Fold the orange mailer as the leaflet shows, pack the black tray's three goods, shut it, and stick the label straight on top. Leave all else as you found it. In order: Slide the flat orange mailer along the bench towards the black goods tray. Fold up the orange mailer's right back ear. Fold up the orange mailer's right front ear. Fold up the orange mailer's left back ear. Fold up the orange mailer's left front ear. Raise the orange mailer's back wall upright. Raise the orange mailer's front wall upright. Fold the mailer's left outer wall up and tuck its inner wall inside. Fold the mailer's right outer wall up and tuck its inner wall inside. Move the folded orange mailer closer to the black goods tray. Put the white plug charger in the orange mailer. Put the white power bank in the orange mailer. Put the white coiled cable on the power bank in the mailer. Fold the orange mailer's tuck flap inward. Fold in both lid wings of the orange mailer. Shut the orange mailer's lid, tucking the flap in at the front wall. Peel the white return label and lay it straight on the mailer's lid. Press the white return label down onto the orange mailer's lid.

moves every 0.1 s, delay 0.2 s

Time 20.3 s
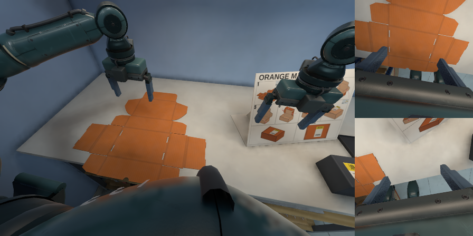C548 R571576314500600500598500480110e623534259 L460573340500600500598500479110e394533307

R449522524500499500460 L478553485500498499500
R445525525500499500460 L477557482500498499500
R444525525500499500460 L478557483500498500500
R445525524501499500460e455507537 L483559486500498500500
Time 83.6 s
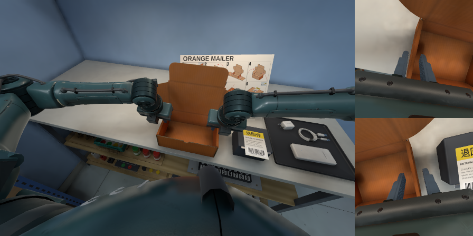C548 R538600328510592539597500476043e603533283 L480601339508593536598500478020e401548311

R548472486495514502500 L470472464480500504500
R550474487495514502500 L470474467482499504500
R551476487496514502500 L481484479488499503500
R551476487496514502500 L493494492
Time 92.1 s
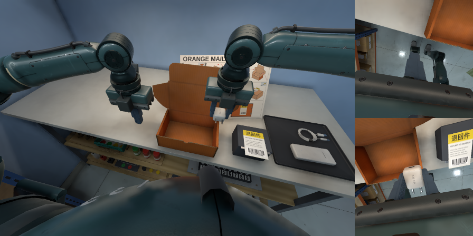C548 R529580325504599513597499477035e597521285 L466583321500600500598500479000e393539306

R498550514e491524508
R501550511e495525505
R501548507e495525504
R502543503e496523502
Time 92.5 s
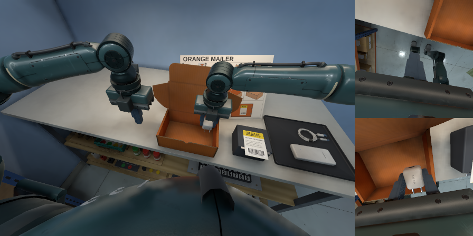C548 R525601331503599513597500477035e591532291 L466583321500600500598500479000e393539306

R501538502e497520501
R501529501e496516501
R500523500e498512500
R500516500e497507501
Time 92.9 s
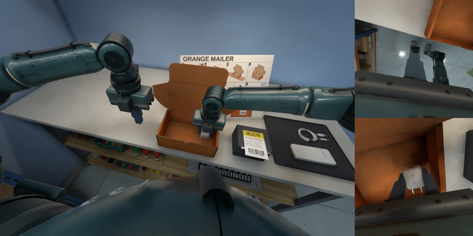C548 R525618333503599513597500478035e589541292 L466583321500600500598500479000e393539306

R500511500
R500504501
R500501500500500500510
hold
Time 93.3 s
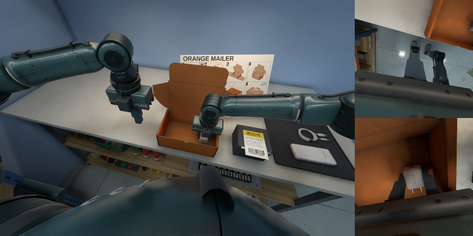C548 R526624333503599513597500478035e588545292 L466583320500600500598500479000e393538306

hold
hold
hold
hold
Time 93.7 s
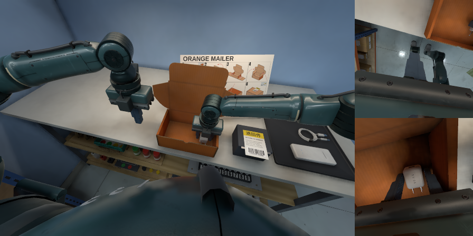C548 R525625333503599513597500478045e588545292 L466583321500600500598500479000e393538306

R500494500
R500485500
R500472499
R499461497
R499455497
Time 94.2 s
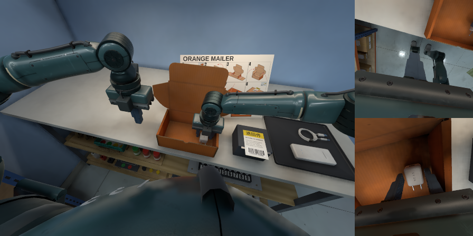C548 R525620333503599514597500478045e588544292 L466583321500600500598500479000e393538306

R499455496500501500540e505475497
R504459495500503500540e507476495
R512464492500506500540e513479491
R529472484501515500533e526482482
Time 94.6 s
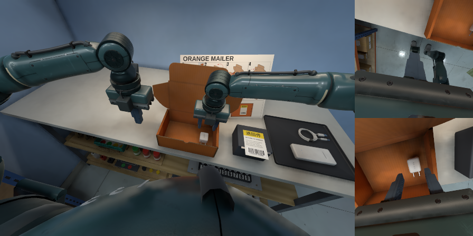C548 R525602331503599514597500477050e591535291 L466583321500600500598500479000e393538306

R546480476501524499500
R557492472502528498500
R560502473502529498500
R562507477501530498500
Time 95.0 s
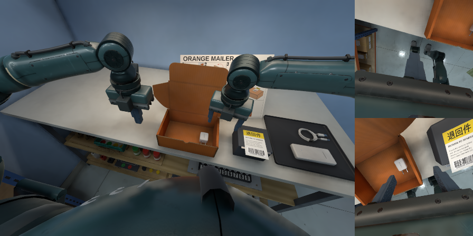C548 R540591324507599514588500453086e601527284 L466583321500600500598500479000e393538306

R563508481501530498500e534503459
R564509486501529498500
R565508491501528498500
R566507495500528498500
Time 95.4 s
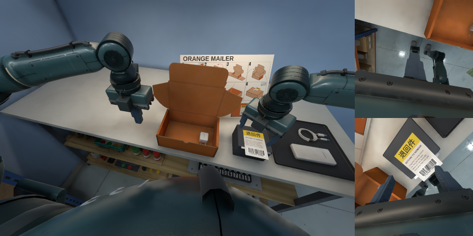C548 R566594315515598512561500420088e617528267 L466583321500600500598500479000e393539306

R566506498500527497500
R565506500500527497500e511502474
R565506500500527497500
R565507501500527497500
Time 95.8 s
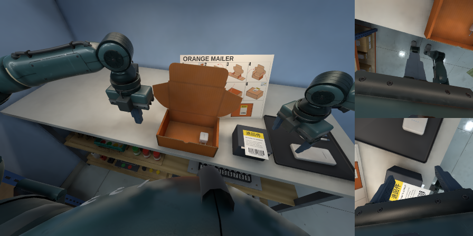C548 R594597314521598505524500403088e626532252 L466583321500600500598500479000e393539306

R564511501500526498500
R560520501500519498500
R554528501500512498500e501508498
R536529501e500507501
